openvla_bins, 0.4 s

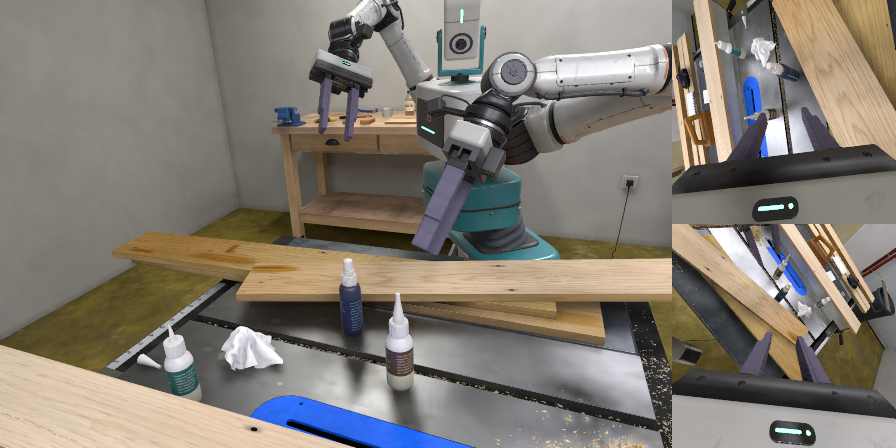R 0 -190 884, -8 92 -37, -91 -22 -34, 45. L 134 27 635, -42 90 4, 39 14 91, 64. Camera 424, -8 -93 -37

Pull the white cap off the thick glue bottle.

115 148 113 86 182 109 90 124 160 111 156 50 143 128
